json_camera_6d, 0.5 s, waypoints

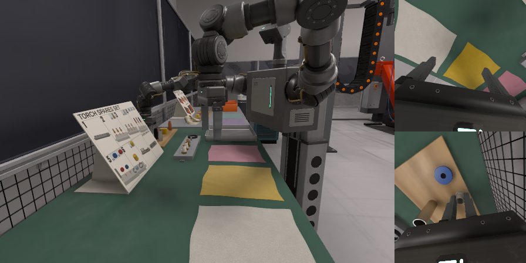R -301 27 1291, 3 97 23, -95 -5 32, 19. L 38 -4 599, 3 97 23, -22 -22 95, 110. Base. Camera 349, -3 -97 -23
{"right": {"position": [-0.301, 0.027, 1.291], "rotation": [-0.322, 0.222, -0.920, -0.946, -0.046, 0.320], "gripper": 0.019}, "left": {"position": [0.038, -0.004, 0.599], "rotation": [-0.975, 0.076, -0.209, -0.221, -0.216, 0.951], "gripper": 0.110}, "base": [0.000, 0.000, 0.000]}

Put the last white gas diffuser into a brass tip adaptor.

{"right": {"position": [-0.301, -0.042, 1.275], "rotation": [-0.322, 0.222, -0.920, -0.946, -0.046, 0.320], "gripper": 0.000}, "left": {"position": [0.038, -0.004, 0.598], "rotation": [-0.975, 0.076, -0.209, -0.221, -0.216, 0.951], "gripper": 0.110}, "base": [0.000, 0.000, 0.000]}
